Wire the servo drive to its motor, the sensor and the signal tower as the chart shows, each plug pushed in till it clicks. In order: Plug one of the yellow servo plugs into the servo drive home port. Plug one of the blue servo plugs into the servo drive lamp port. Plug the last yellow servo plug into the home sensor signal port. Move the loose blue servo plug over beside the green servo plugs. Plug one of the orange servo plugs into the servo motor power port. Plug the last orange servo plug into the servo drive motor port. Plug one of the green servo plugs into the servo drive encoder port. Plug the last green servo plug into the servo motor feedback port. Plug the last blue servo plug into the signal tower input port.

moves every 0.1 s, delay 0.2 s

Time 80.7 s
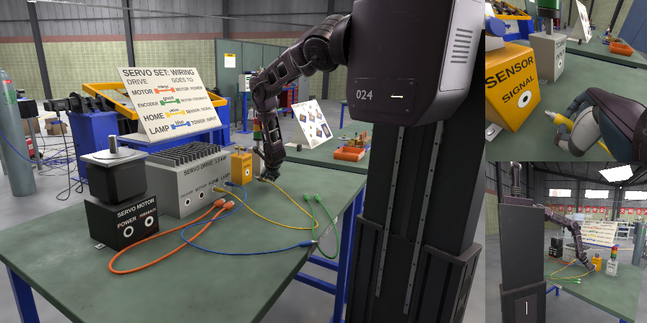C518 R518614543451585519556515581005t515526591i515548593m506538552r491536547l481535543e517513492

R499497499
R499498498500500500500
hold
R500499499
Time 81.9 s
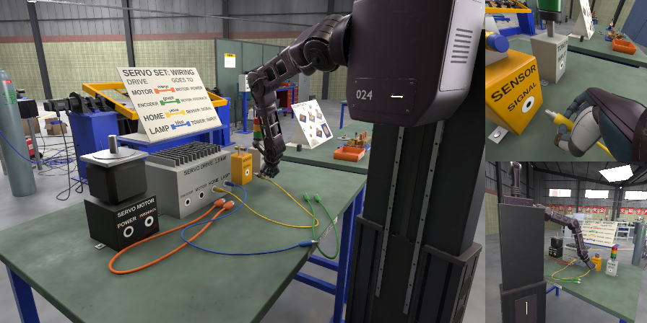C518 R518612544450585516556518581005t515525591i515548593m506537553r492536546l481535542e516512492

hold
R498498499497501497500
R497497501495501493500
R495495503492502488500
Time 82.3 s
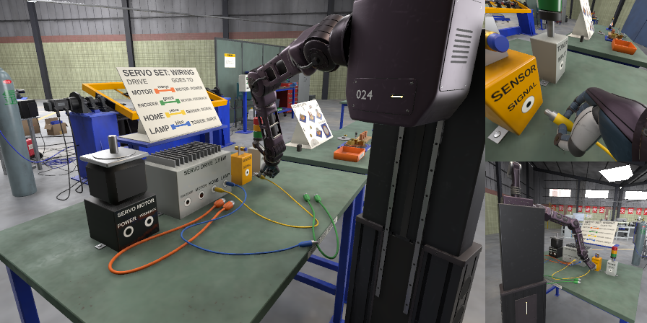C518 R518612543451586515556518581005t515525591i515547592m506537553r492536546l481535542e516511492

R494495503491502485500
R494495503490502486500t501513493
R495496502491502489500t501515492i503486491
R495496502492502491500
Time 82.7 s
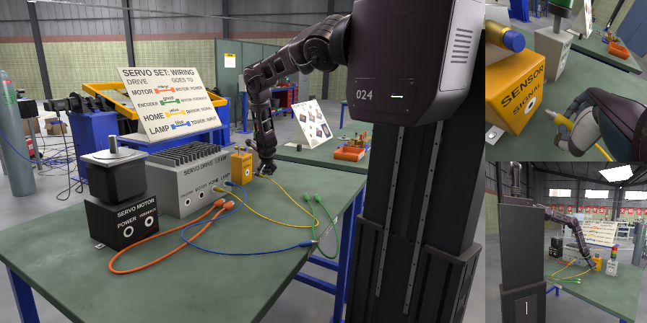C518 R517611545464593507561517578005t515525591i515547592m506537553r492536546l481535542e513509491

R493496503495501493500t501514493i503487492
R492497504497500496500t501512494i502489493
R495498503499500498500
hold
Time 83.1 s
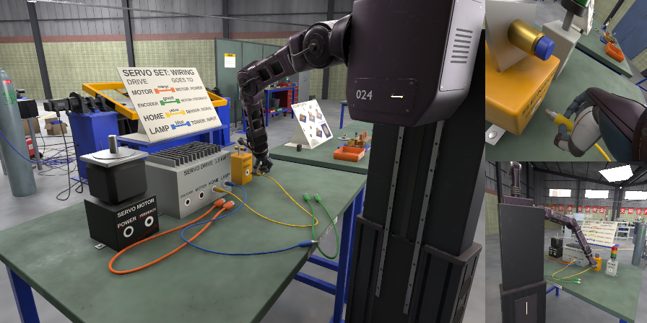C518 R514611546475597498564518575005t515525591i515547592m506537553r492536546l481535542e508510488

R500499499
hold
hold
R500499499498501496500
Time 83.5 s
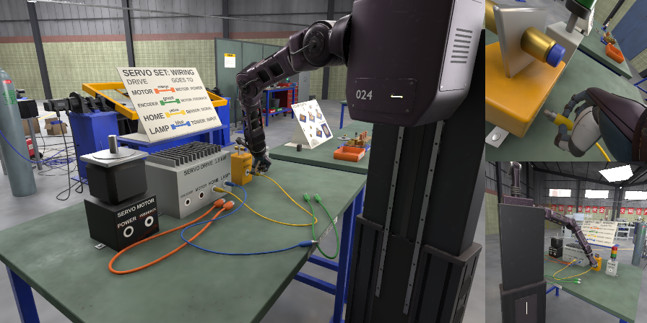C518 R513610547476597498564518574005t515525591i518547593m506537553r492536546l481535542e507511488

R499499500496502494500
R496499502496502494500
R495499503t502513494i500487492
R495499502
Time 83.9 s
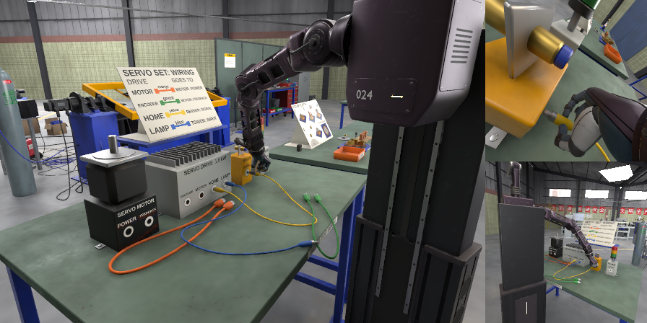C518 R513611547480598495566517573005t515525591i518548593m506537553r492536546l481535542e507513487

R496499501
R497498500t502512494i502489493
hold
Rt502513493i503488492
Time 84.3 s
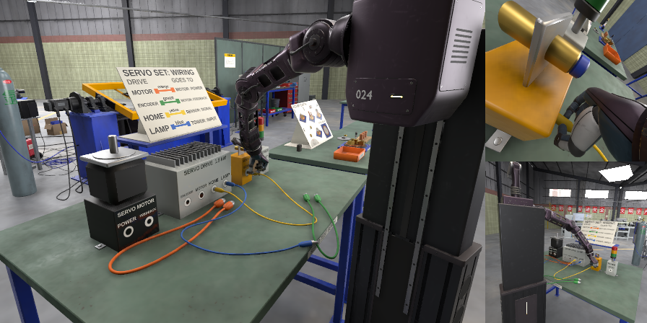C518 R512611548482598494567517572005t515525591i515548593m506537553r492536546l481535542e507515486

R499499500t502515492i503486490
Rt502518491i504484489
Rt502520489i504482487
Rt503522487i505481485
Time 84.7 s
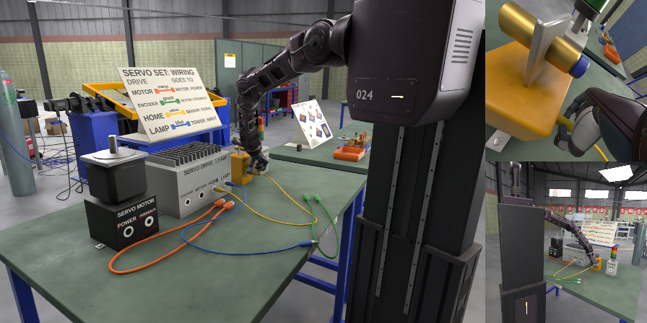C518 R512611548482598494567517572005t515525591i515548593m506537553r492536546l481535542e507515486

R500499499t503523485i505479483
R502499497
R504499495
R506499494t502522487i504480485
R506498495t502517491i504484489m500501499
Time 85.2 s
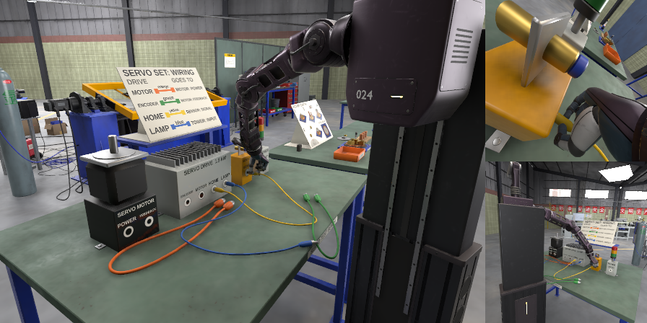C518 R512611548482598494567517572005t516525591i515548593m506537553r492536546l481535542e507515486

Rt501512494i502488492
hold
hold
Rm500500501
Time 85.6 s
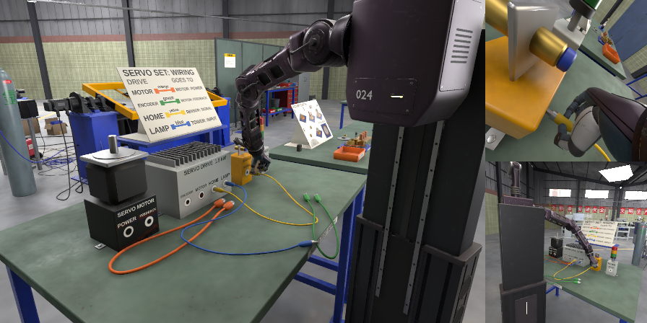C518 R514610547482598494567517572005t515525591i517548593m506538552r492536546l481535542e507513487

hold
hold
hold
R500499498
R500499497
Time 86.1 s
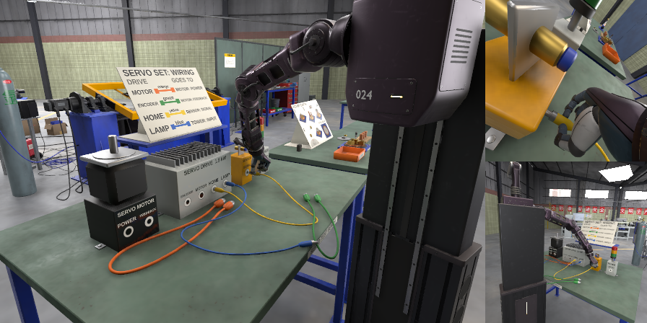C518 R514610547482598494567517572005t515526591i517548593m506538553r492536546l481535542e507513487

hold
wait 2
R499499499501498502500
R498499500502496504500
R496499501
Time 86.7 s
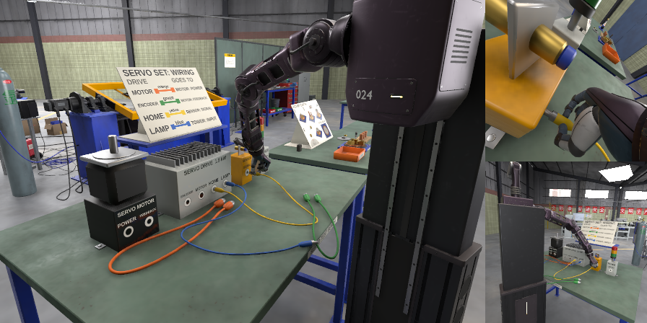C518 R514611547482598494567517572005t515526591i517548593m506538553r492536546l481535542e507513486

R494499503
R494499502
R495499502
R497499500
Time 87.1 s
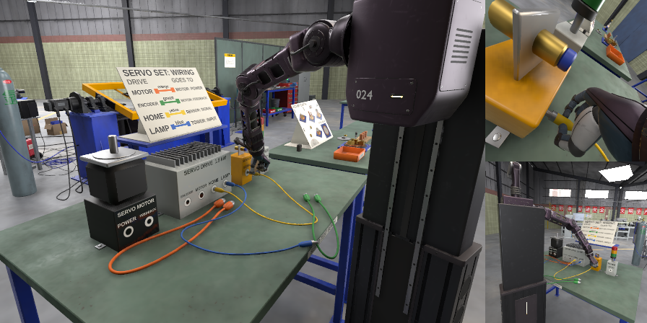C518 R512611548479598495564518575005t515526591i517548593m506538553r492536546l481535542e507513487

Rt502513494i501486491
Rt503516492i502484488
Rt503517492
Rt504518490i504483487
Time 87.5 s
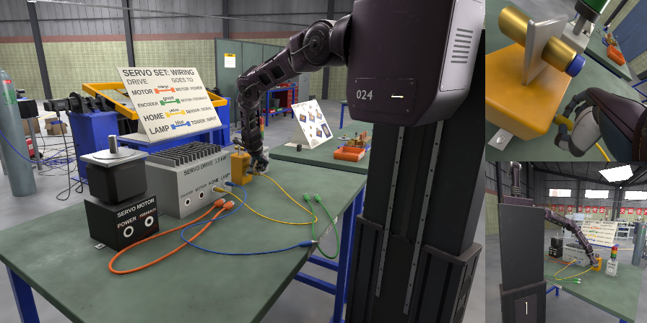C518 R511611549479598495564518575005t515526591i517548593m506538553r492536546l481535542e508514487

Rt504520489i505482486
Rt504522487i505480484
Rt504523486i505479483
R499499500
R497499501501502500500
R495499502501503500500
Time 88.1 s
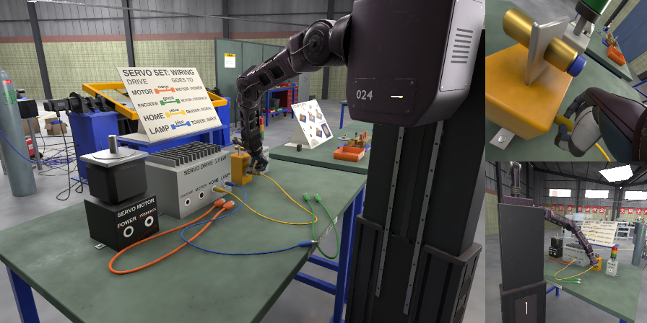C518 R511611548479598495564518575005t515525591i515547592m506538553r492536546l481535542e507514487

R493498502
R493498503500503500500
R491498504
R490498504500502501500
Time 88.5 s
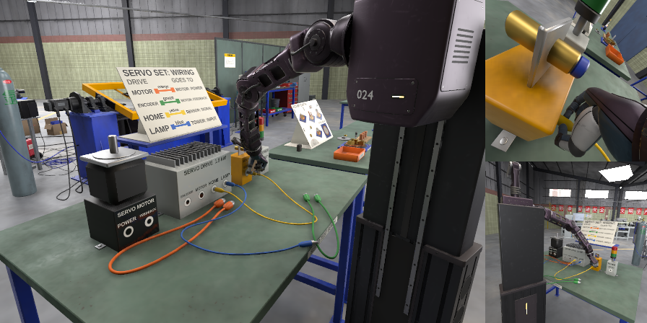C518 R510611549479598496566517573005t514526591i515548593m506538553r492536546l481535542e507515486

R489497505501501501500
R489497505
hold
Rt506522486
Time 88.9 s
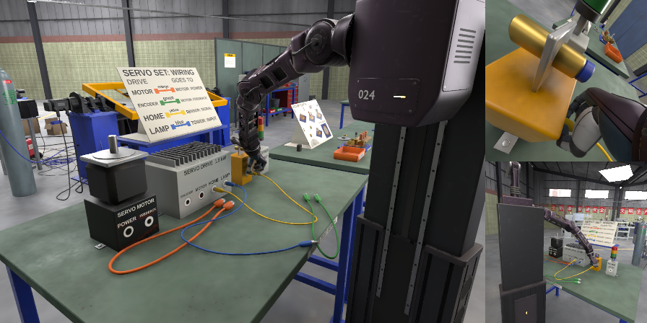C518 R509611549479598496568518571004t511526591i515548593m506538553r492536546l481535542e508517486

hold
hold
hold
hold
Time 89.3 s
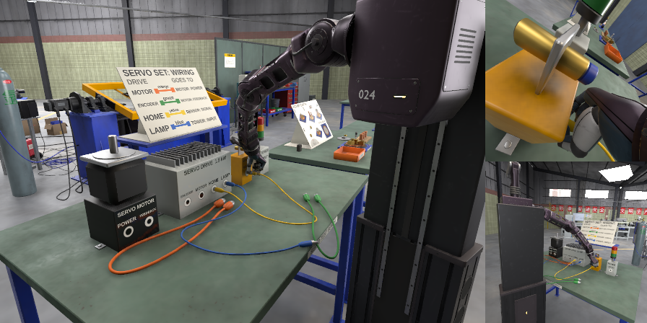C518 R509611550479598496568518571004t510527590i515548593m506538553r492536546l481535542e508517486

R496497501501499501500
R499498500501497501500
R502498499501496500500
R503499498500496500500
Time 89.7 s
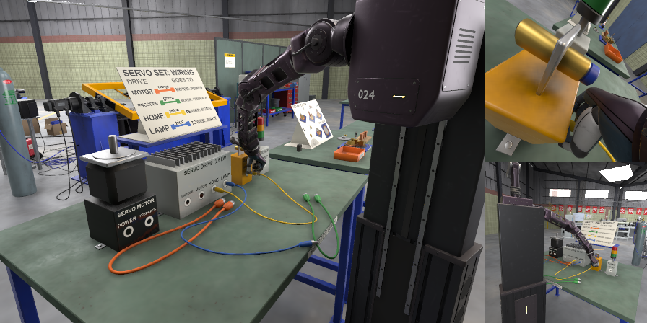C518 R509611550478598496567518572004t510527590i515548593m506538553r492536546l481535542e508517486

R503499498500497500500
hold
R500498499t505518489i504482486
R498498501t503512494i503487492m500500499
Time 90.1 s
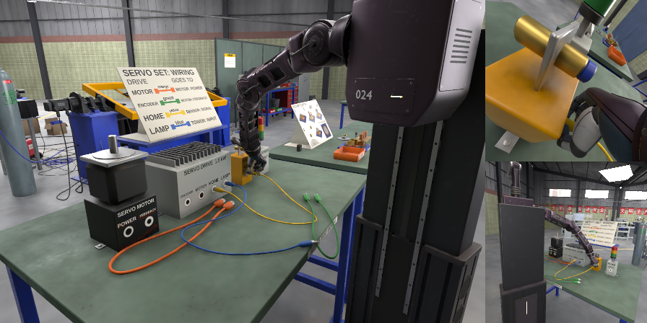C518 R509611550478598495564518575004t512527591i515548593m506538553r492536546l481535542e508515487

Rt501504498i501495497m500500499
Rt500499500i500501500m500500501
R498499500t501497500i500503500m500500501
Rt501495500i500505499
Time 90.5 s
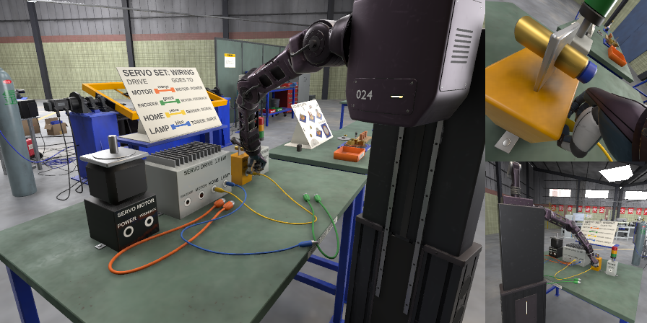C518 R509611550479598495564518575005t511526591i515548593m506538552r492536546l481535542e508516486

Rt501489499i499513498m500499504r500498502l501498502
Rt501492499i499510498m500498506r500498505l501498505
Rt502498500i499506499m500498506r500499504l501499503
Rm500500505r500499506l500500505
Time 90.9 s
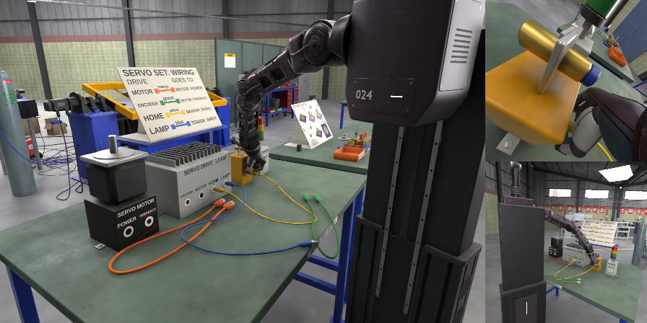C518 R509611551479598495564518575013t512521591i515554593m506538554r492536547l481535542e508516486

Ri500499500m500500504l500500503
Rr500499504l500500503
Rt500501500
hold
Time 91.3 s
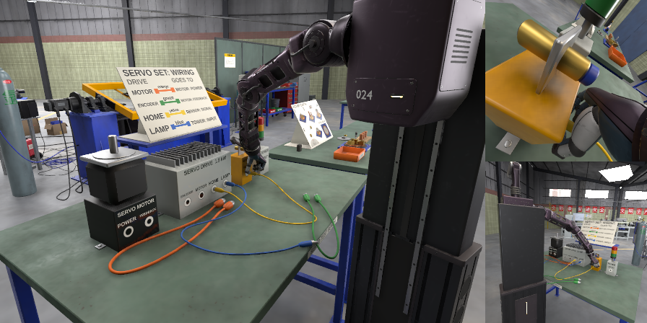C518 R509611550479598495564518575018t514518591i514560591m506537561r492534554l482533548e508516486

Rl501500501
R501495498
R503489497
R507482494
R513476490
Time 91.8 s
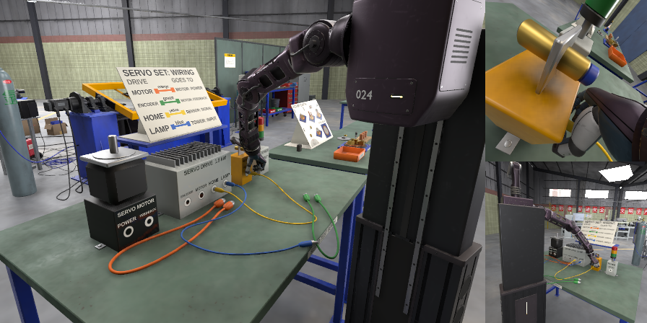C518 R509610550479598495564518575016t514519591i514560591m506536562r492533555l482533550e507514487

R517475487
R519479485
R515487487
hold
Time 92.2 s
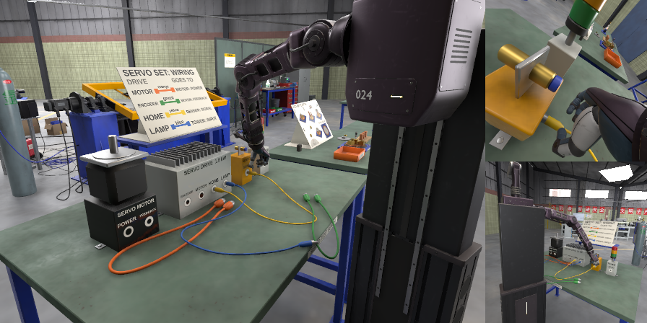C518 R514602547478598496564518575016t514519591i514560591m506536562r492533555l482533550e505501489

R503498497
hold
hold
hold
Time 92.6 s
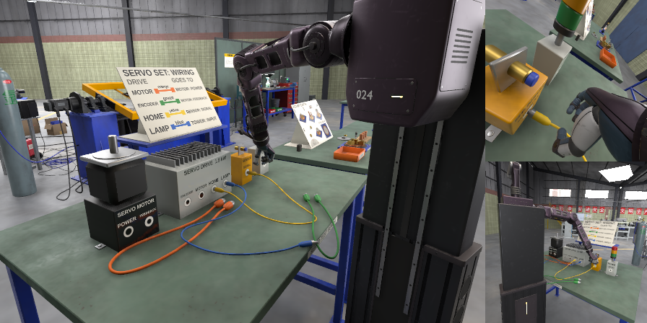C518 R517599545479598495564517575016t514519591i514560591m506536562r492533555l482533550e505498489

hold
hold
R501499500
hold
hold
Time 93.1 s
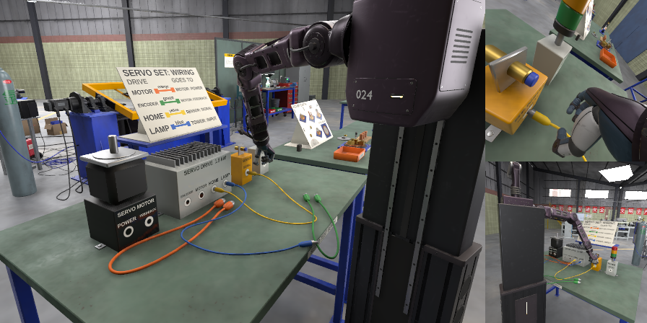C518 R517599545479598495564518575016t514519591i514560591m506536562r492533555l482533550e505498489

hold
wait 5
R499500499502500501500
R498502500505499502500
R498503500506499503500
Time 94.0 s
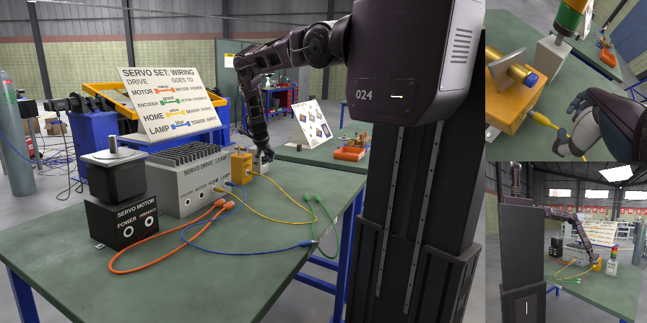C518 R517599545479598495564517575016t514519591i514560591m506536562r492533555l482533550e505499489

R496504501508499505500e503504502
R493506502512498508500e506507503
R491509503516497510500e509513504
R489512503518496511500
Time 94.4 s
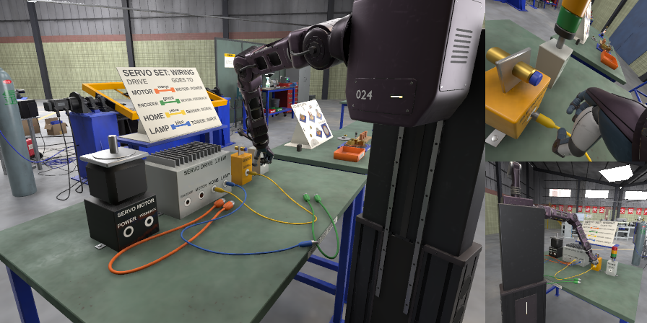C518 R515601546475597504562513577016t514519591i514560591m506536562r492533555l482533550e505499489

R489514503515497510500
R492516502509498506500
R495517500504499503500
R498514499
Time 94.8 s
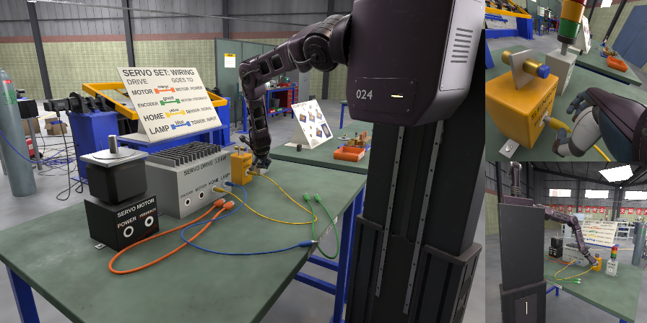C518 R511607549462590522557504582016t514519591i514560591m506536562r492533555l482533550e510507490

R499509499
hold
hold
hold
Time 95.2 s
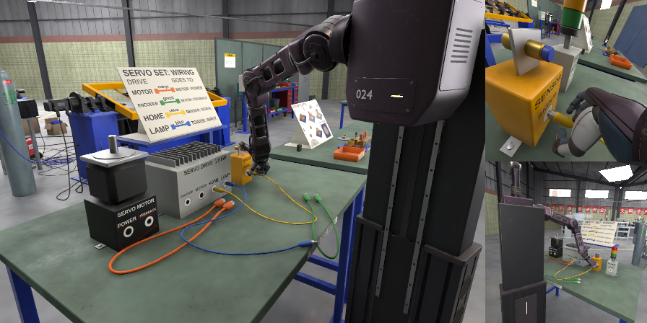C518 R510611549461589523557504582016t514519591i514560591m506536562r492533555l482533550e512512490

hold
R500500499
hold
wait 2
Rt501505500i501495500
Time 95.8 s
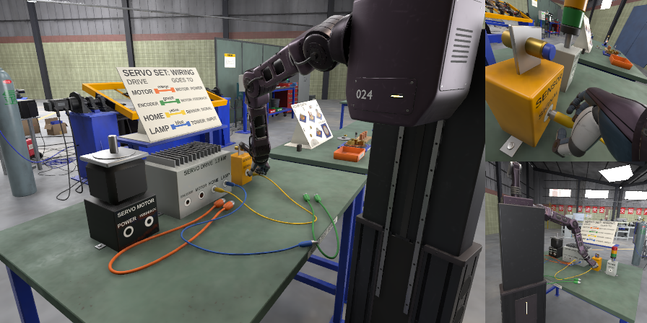C518 R510611549461589523557504582016t514519591i514560591m506536562r492533555l482533550e512512490

hold
Ri500495500
Ri500495500
Rt500501500i500495500
Rt500499500i501495500
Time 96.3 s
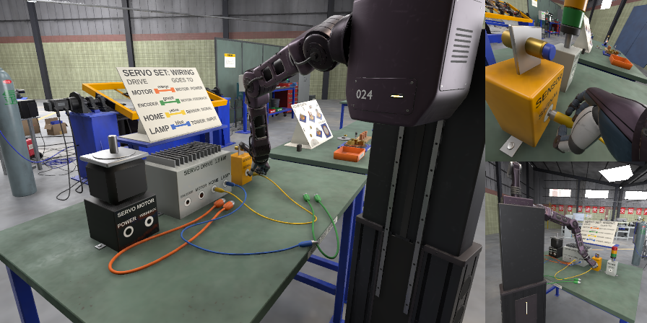C518 R510611549461589523557504582009t515524591i515555591m506536562r492533555l482533550e512512490

Ri500499499
Rt500502498i501497498m500500499r500501499l500500499
Rt500507497i501493496m500500497r500500498l500500498
Rt501511495i502490495r500500497
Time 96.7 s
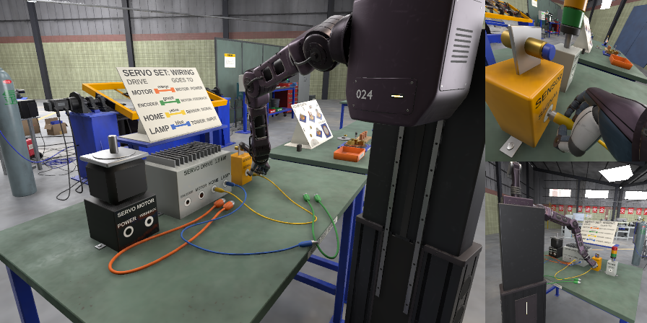C518 R510611549461589523557504582008t515524591i515551591m506536562r492533555l482533550e512512490

Rt501509496m500500497l500500498
Rt501511496i502489495m500500497r500500498l501500498
Rr500500498
Rt501511495m500500497r500500498l500500498
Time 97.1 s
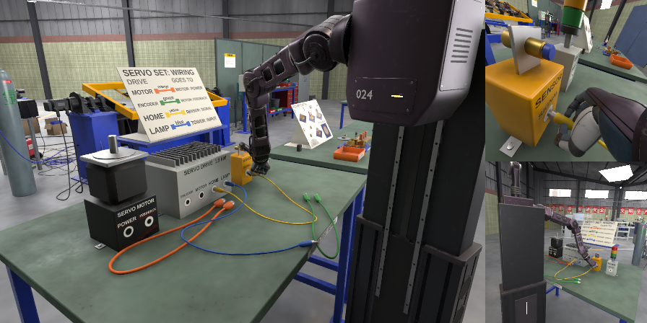C518 R510611549461589523557504582005t515526590i516550591m506537559r492533552l482533547e512512490

Ri502489494r500500498l500500498
hold
Rm500500498r500500498l500501498
R500499498
hold
Rm500501499r500501499l500501499
R500500498
hold
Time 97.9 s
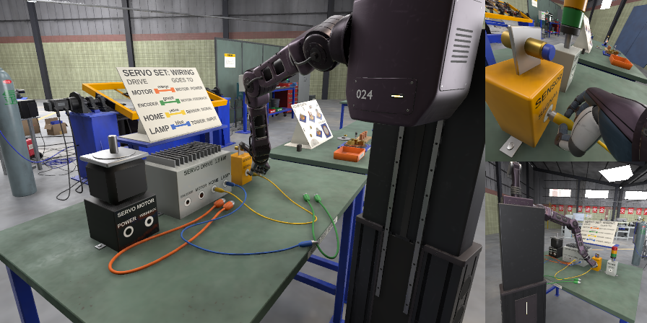C518 R510611549461589523557504582005t515526590i515550591m506537554r492533548l482534544e512512490

hold
R497500499500502500500m500500499r499501499
R494499500500503500500t502517491i504484490
R492498501500503500500t502521487i504481486
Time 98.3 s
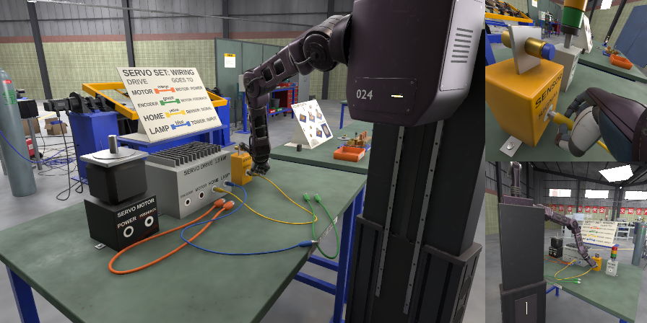C518 R510611549461589523558504582005t515526590i515550591m506538553r492534548l482535543e512512490

R490498502500503500500t503522487i505479486r500501500
R488498504i505479485
R487498504
hold
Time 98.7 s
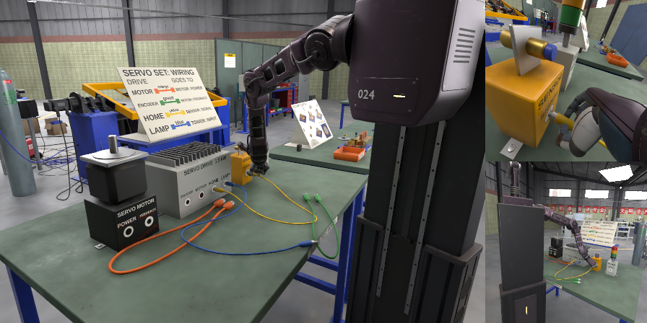C518 R509611549462589524561504579004t512527590i515550592m506537552r491535547l482535543e512513490

R490498503
R491498502501500501500
hold
hold
